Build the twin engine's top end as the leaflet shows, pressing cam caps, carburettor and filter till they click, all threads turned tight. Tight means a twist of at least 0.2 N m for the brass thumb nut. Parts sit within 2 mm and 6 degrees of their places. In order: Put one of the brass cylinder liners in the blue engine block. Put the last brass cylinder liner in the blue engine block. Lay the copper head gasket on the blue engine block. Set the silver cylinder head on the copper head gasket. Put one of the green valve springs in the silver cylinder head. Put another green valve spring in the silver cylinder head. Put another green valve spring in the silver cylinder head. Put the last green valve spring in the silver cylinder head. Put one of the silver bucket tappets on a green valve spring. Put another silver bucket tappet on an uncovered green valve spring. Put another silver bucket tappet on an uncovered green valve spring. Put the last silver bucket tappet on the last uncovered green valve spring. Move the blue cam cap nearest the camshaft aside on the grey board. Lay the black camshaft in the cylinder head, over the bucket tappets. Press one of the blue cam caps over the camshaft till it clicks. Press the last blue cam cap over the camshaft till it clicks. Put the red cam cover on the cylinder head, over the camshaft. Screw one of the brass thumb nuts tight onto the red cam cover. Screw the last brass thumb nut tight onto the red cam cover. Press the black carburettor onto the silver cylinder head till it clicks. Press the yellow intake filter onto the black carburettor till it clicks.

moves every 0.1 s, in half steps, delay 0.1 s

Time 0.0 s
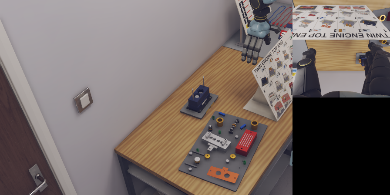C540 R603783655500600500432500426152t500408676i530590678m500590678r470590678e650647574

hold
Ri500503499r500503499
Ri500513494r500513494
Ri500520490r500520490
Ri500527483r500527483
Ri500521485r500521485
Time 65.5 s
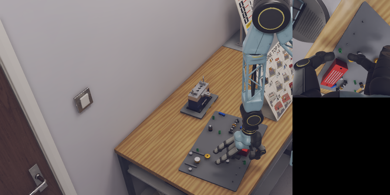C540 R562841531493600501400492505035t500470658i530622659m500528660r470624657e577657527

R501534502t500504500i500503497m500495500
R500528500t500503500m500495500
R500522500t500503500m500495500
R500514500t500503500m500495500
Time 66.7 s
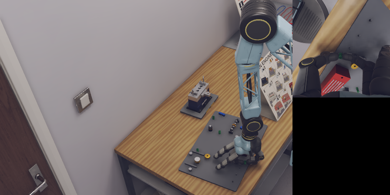C540 R562849532493600501400493505008t500481659i530621661m500512661r470624657e568665528

R500496500t500503498i500497502m500495497r500493506
R500488500i500497502r500492506
R499472503i500499500r500492506
R497458506i500502499r500492506
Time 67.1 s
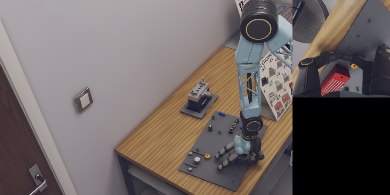C540 R562848532493600501400493505007t500481657i530613667m500512660r470617663e569664527

R494444517498502501500r500493505
R488436532498506501500i500504497r500493504
R482432546498510501500
R477438557496512500500
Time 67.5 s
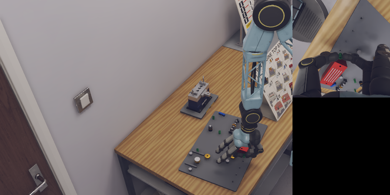C540 R561838535492600500401492506007t500481657i530612668m500512660r470608669e581654531

R473446563496512500500e574470555
R472450573496512500500e563476543
R464446587497512502500e556480535
R455446603495516503500e550488541
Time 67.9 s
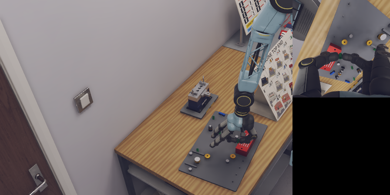C540 R556826547492600499401492515007t500481657i530611668m500512660r470605670e596647540

R450448620495518503500e542496547
R448452625495518503500
R448458625497518502500
R448464628497518502500
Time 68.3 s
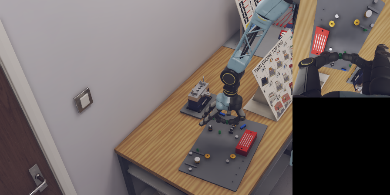C540 R546816569490599496404491526007t500481657i530611668m500512660r470605670e605646549

R447472630495518503500
R447474631495518503500
R447480630495518503500
R444486630497518502500
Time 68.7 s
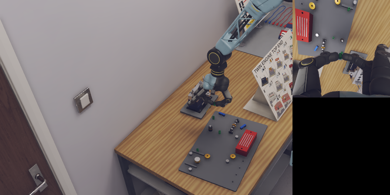C540 R536809595488599494408491538007t500481657i530611668m500512660r470605670e605651560

R445496631497518502500
R447502630497518502500
R453516616497516502500
R461530595497512502500
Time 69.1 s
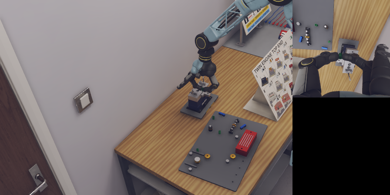C540 R525807621486599492413492549007t500481657i530611668m500512660r470605670e600661573

R476538559499508503500
R489536529
R498532505
R499530498
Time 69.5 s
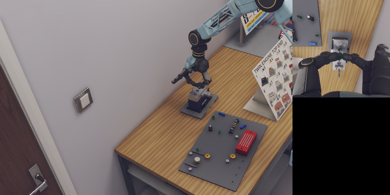C540 R520814636485598491417493555007t500481657i530611668m500512660r470606670e595671582

R499526498
R500514500
R502504499
hold
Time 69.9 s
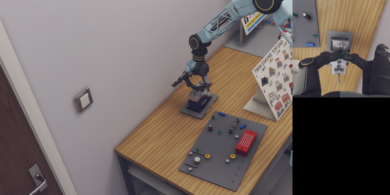C540 R519819635485598491417492555007t500481657i530611668m500512660r470606670e594674584

hold
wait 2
R500500500
R498504501499500498500
R498508501
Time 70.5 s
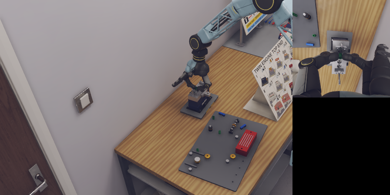C540 R519819635485598492417492555007t500481657i530611668m500512660r470606670e594674584

R498510501497500499500
R499510498
R499508498
R498510497
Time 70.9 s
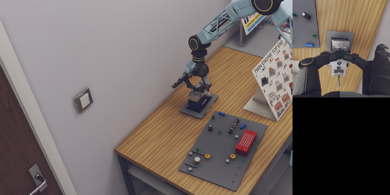C540 R519821635485598490417493555007t500481657i530611668m500512660r470606670e593675585

R498508497
R499510498
R499508498
R499508498
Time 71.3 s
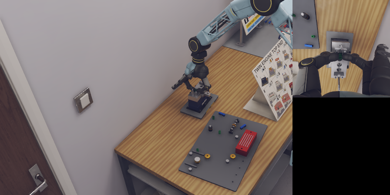C540 R519823635485598490417493555007t500481657i530611668m500512660r470606670e593676585

R500504500
R500502500t500501500m500496499r500501500
Ri500504497r500502499
Ri500505496m500496498r500503498
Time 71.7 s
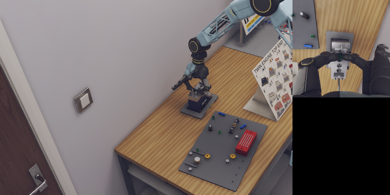C540 R519823635485598490417493555007t500481657i530611668m500512660r470606670e593677586

Ri500504497m500497498
Ri500501499m500499499r500501500
R500498500t500499500i500499501m500501500r500498501
hold
R500496500m500501500
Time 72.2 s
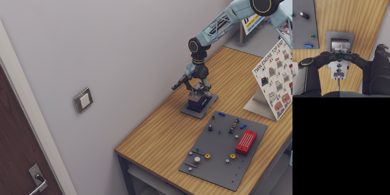C540 R519823635485598490417493555008t500481658i530610669m500513660r470608669e592677586

R500490500t500498500
R500482500t500497500m500502500
R499468498t500493500i500504497m500507500r500505498
R499454498t500489501i500508493m500511500r500510494
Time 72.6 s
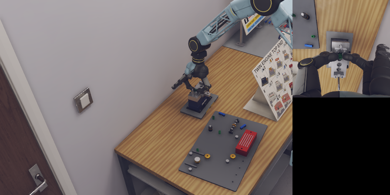C540 R519822635485598490417493555011t500479658i530611668m500514660r470606670e593676585

R503446496t500488501i500508493m500512499r500513491
R506446490t500493501i500509492m500509500r500511491
R515458466501506497500t500498500i500507494r500508493
R528470439502514495500t500502499i500505496m500502500r500505496
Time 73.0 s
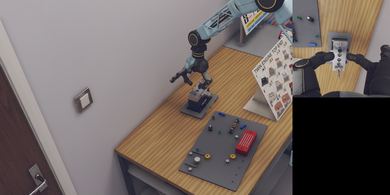C540 R519812634485598491417493555035t500468658i530619661m500526660r470619662e596670581

R539488410502528492500
R545502392502538492500t500501500r500501499
R550520385503544489500
R550530385505546488500r500501499
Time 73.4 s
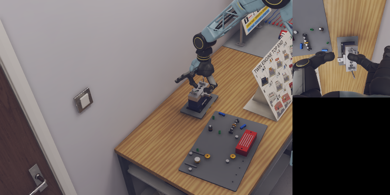C540 R526809618488599494427495569035t500470657i530624657m500528660r470624657e597660568

R548546389506546490500r500504496
R546558394507546492500
R543576405507546492500r500503497
R535588419507546492500r500504497
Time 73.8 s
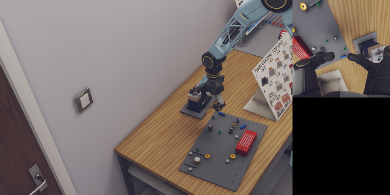C540 R536817596493600501453496588035t500469658i530624657m500528660r470622659e592654552

R524590441506540494500
R514582464505530497500r500502498
R509560483503518498500
R505542493
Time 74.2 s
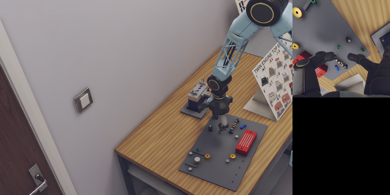C540 R541834584498600506479493598035t500469658i530624657m500528660r470625656e578661544

R501522497502502499500
R500510500
R500502500
hold
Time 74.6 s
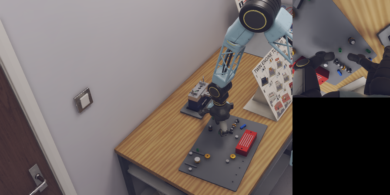C540 R542840583499600507483492598035t500469658i530624657m500528660r470625657e573665544

hold
R500500500
hold
hold
R499510498t500503500m500497500
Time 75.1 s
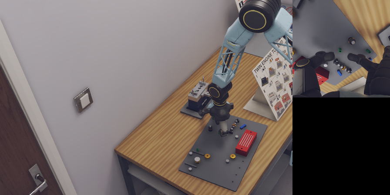C540 R542841583499600508483492598035t500469658i530624657m500528660r470625657e573665544

R499520498t500505500m500495500
R499530498m500495500
R500532500t500504500m500495500
R500528500t500503500m500495500
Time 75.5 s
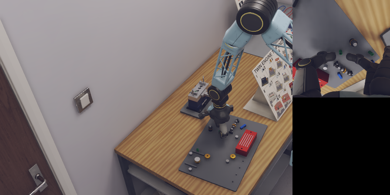C540 R542845582499600507483493598026t500474658i530624657m500523660r470625657e571668546

R500522500t500503500m500495500
R500514500t500503500m500495500
R500508500t500504500m500495500
Rt500504500m500495500
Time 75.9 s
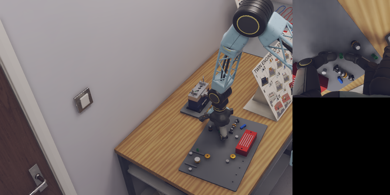C540 R542849582499600507483492598017t500477658i530624657m500517660r470625657e569671548

Rt500504500m500495500
Rt500504500m500495500
Rt500505499m500495500
Rt500500499m500499499
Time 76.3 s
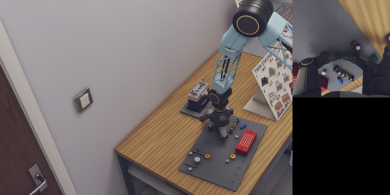C540 R542849582499600508483492598008t500481659i530624657m500512660r470625657e568671548

Rt500501498i500497503m500497497r500496503
Ri500493506m500496497r500493506
R500494500t500503499i500493506m500495498r500493506
R500486500i500493506m500496499r500492506
